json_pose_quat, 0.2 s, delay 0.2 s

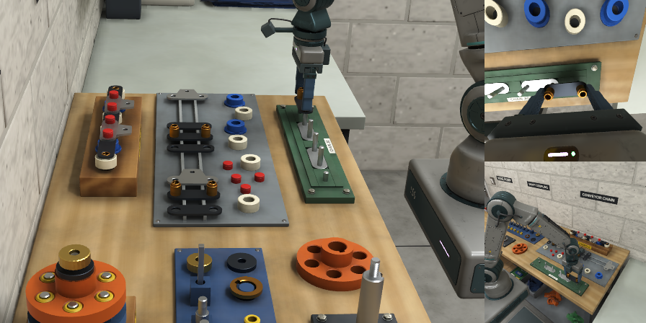R 352 -329 62, 1 0 -100, 1 -100 0, 81. Base. Camera 643 1259 698, -9 -89 -44, -100 8 5
{"arm": {"position": [0.352, -0.329, 0.062], "rotation": [0.002, 1.000, 0.005, 0.004], "gripper": 0.081}, "base": [0.000, 0.000, 0.000]}

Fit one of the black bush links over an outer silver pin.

{"arm": {"position": [0.352, -0.329, 0.046], "gripper": 0.071}}
